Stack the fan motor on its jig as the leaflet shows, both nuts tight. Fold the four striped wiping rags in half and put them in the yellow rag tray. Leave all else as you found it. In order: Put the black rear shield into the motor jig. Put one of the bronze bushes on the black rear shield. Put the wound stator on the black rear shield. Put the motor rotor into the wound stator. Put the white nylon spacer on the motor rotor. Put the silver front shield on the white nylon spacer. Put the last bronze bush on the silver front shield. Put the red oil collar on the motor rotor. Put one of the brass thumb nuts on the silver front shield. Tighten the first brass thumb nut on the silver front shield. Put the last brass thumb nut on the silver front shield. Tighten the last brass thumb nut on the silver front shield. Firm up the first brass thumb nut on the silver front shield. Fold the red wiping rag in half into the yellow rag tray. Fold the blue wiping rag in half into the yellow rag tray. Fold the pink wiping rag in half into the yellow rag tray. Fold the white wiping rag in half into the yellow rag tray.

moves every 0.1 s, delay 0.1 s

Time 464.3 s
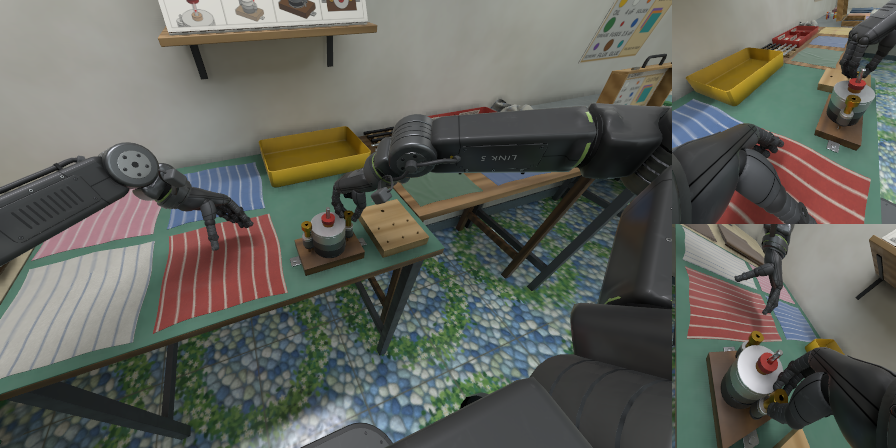C546 R507591346500600500418500557014t513525605i520550605m506553605r491534553l482533547e596534308 L448597338539583459465472410081t513510603i518411604m503410605r489410602l476412586e392555266 E480545

R500499500500528500500r500500498l500501498
R500499501500527500500t504527489r500500498
R500499501501524500500
R501499501501518500500t507527489i498492497r500501498l500501498
R501499501
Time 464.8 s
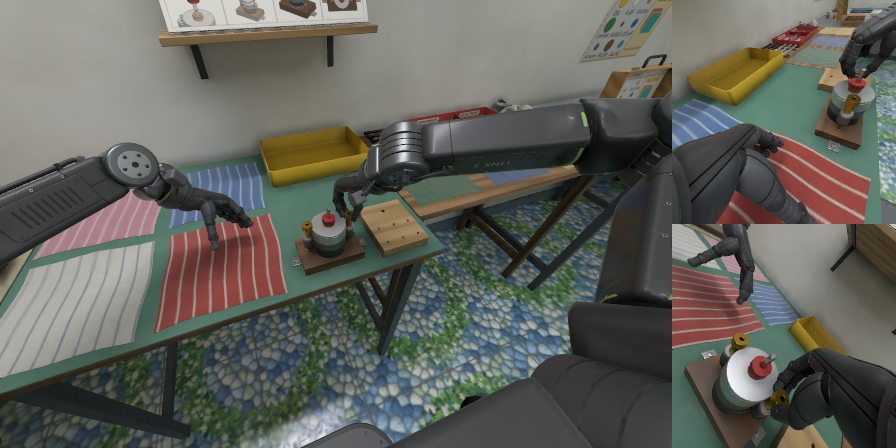C546 R507591346500600499441501581013t509526604i520549604m506554605r492534550l482534545e594532310 L448597338539582459465472410081t513510603i518411604m503410605r489410602l476412586e393555266 E480545

R501499500500506500500
Rt510527489i498491497r500501498
R500499500
hold
hold
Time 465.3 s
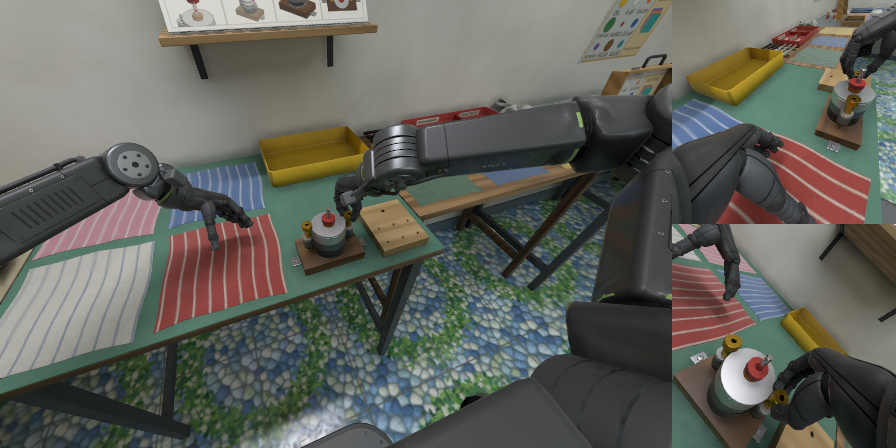C546 R507591346500600500449500586013t509526604i520550605m506553605r492536547l482535543e592531310 L448597338539583459465472410081t513510603i518411604m503410605r489410602l476412586e393555266 E480545

R500499500500504500500t510528488i497490496m499486493e496495501
R500499500500508500500
R500499500500513500500t511529488
R500499500501517500500i498489496
R500499500501517500500
R500499500501516500500
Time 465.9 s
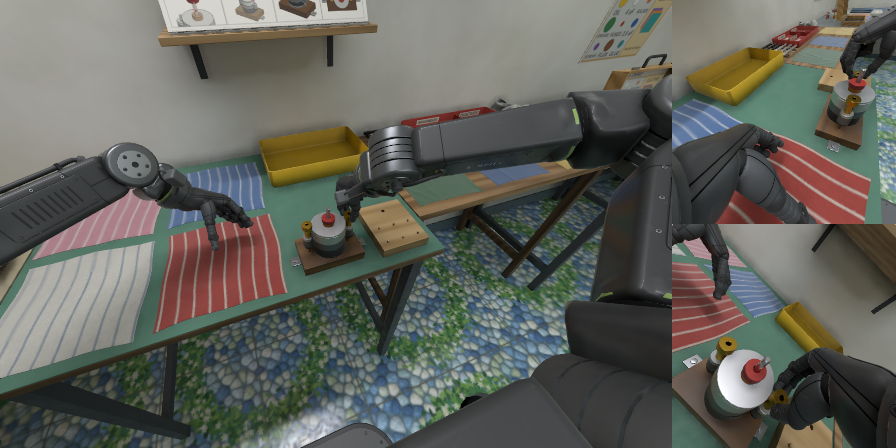C546 R507591346500600499458500591013t509525605i520550605m506553605r492536547l482535543e590529311 L448597338539582459465472410081t513510603i518411604m503410605r489410602l476412586e393555266 E480545

Rt513529487
hold
R501499500500503500500
Rt516529487m498485493
hold
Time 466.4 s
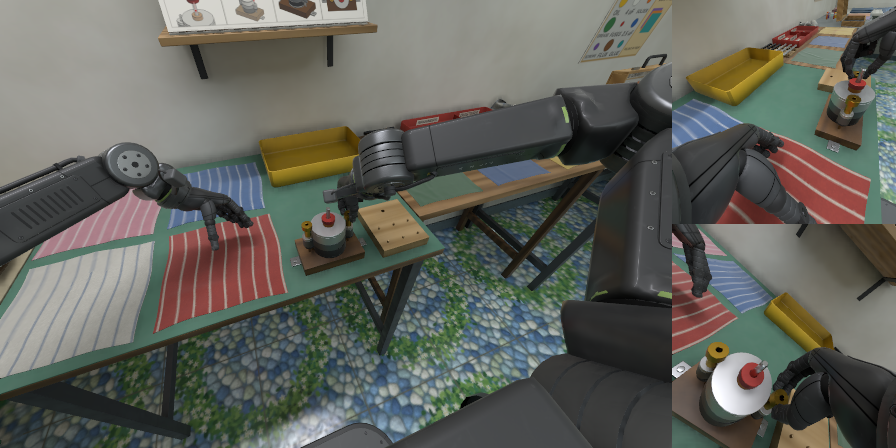C546 R507591346500600500470500596013t508526604i520550605m506553605r492536547l482535543e588528312 L448597338539583459465472410081t513510603i518411604m503410605r489410602l476412586e393555266 E480545

hold
Rt509516495i499495498m500493497
Rt499500500i500499500m501501500
Rt499499500i499500500m502502500
Rt500498500i499501500m501502500
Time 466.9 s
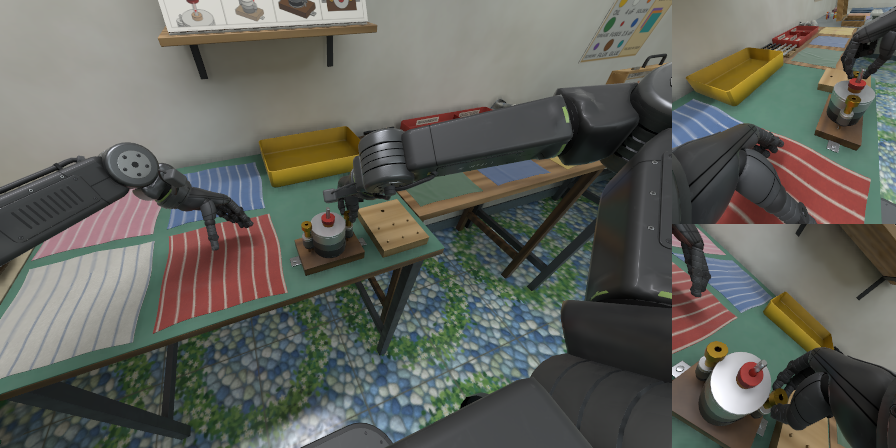C546 R507591346500600500471500596014t508525604i521551605m504553605r492536547l482535543e588528312 L448597338539583459465472410081t513510603i518411604m503410605r489410602l476412586e392555266 E480545

Rt501499500i499502500m501503500
Rt501498499i500502499m500503500
Rt503495500i500507500m500505500r500500502l500500501
Rt504496500i500506500m500503500r500499503l501498505
Rt504498500r500498506l500499504
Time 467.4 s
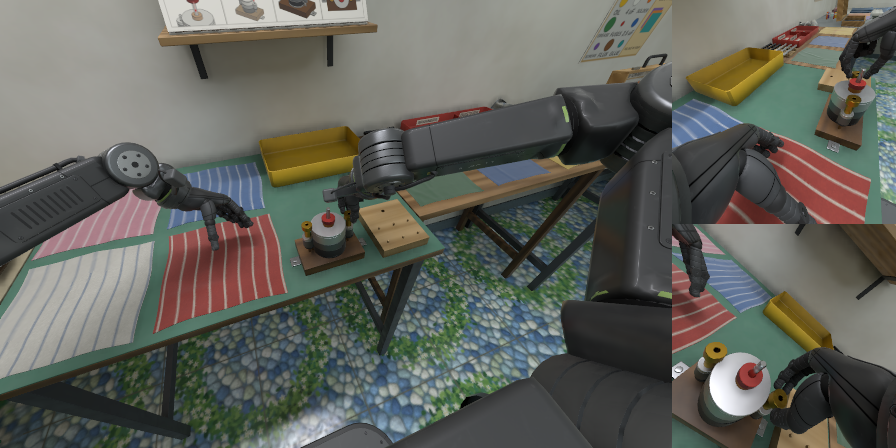C546 R507591347500600500471500596022t508521604i520554605m506557605r492536547l482535543e588528312 L448597338539582459465472410081t513510603i518411604m503410605r489410602l476412586e392555266 E480545

Rl500499502
R500497499t501501500r500500503l501499502
R500492499500498500500t501501500r500500503l501499502
R500487499500497500500r500500502l501500503
R500483499500495500500l500500502
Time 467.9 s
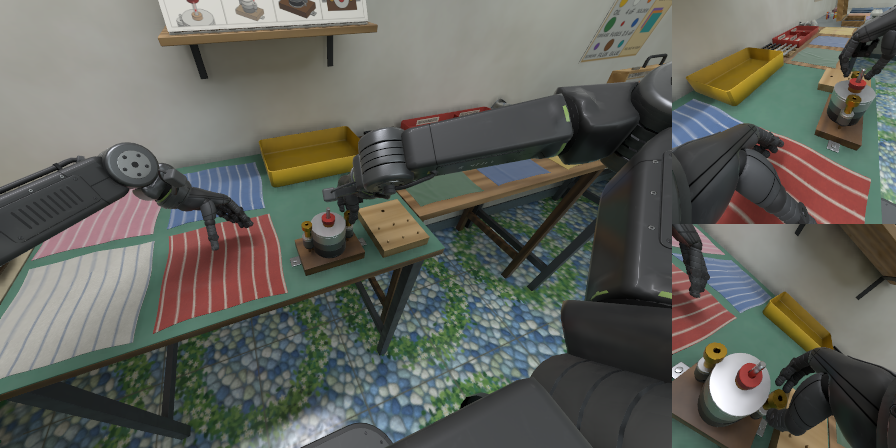C546 R507590346500600500471500596027t512520604i520559605m506559605r492534553l482533548e588528312 L448597338539582459465472410081t513510603i518411604m503410605r489410602l476412586e393555266 E480545

R500485499r500500501
R500489499500497500500
hold
hold
hold
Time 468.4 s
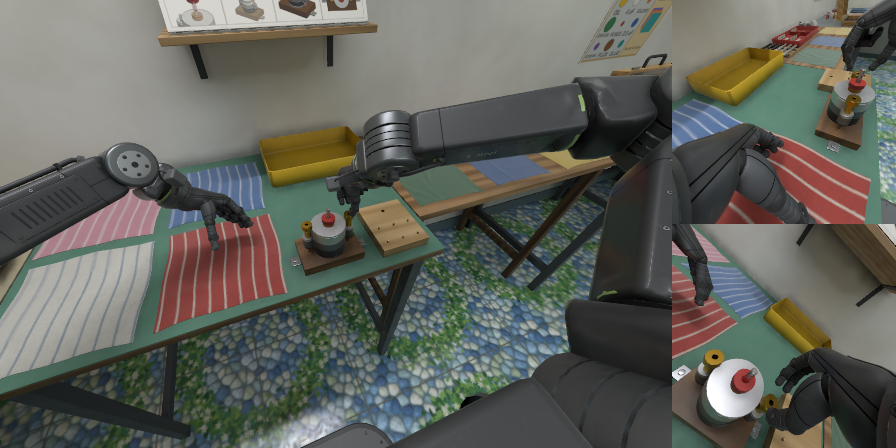C546 R507585347500600500467500594026t513520604i520559605m506559605r492534555l482533550e589527311 L448597338539582459465472410081t513510603i518411604m503410605r489410602l476412586e392555266 E480545

hold
R499494499500498500500
R499487498500497500500
R497479498500494500500
R494473497500492500500e499489495
R487476494500491500500
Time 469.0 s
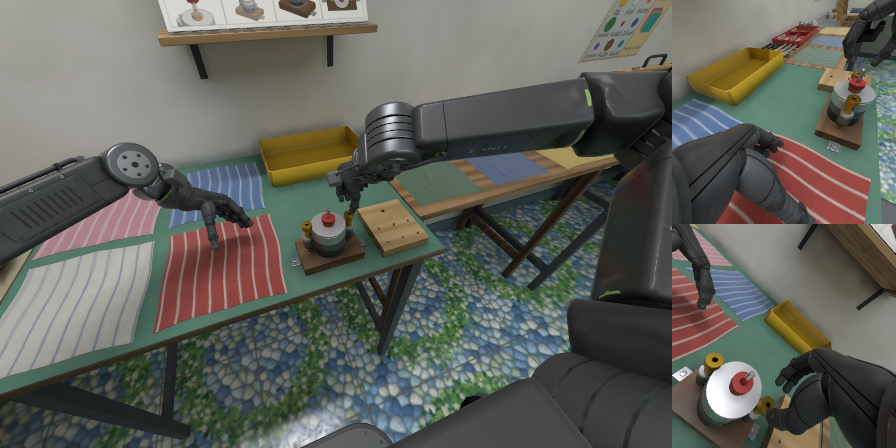C546 R507582346500600500464500593026t513520604i520559605m506559605r492534555l482533550e590526310 L448597338539582459465472410081t513510603i518411604m503410605r489410602l476412586e392555266 E480545

R479482491500490500500
R473490488500489500500
R469495487500489500500
R468498486500489500500
R468500486500490500500
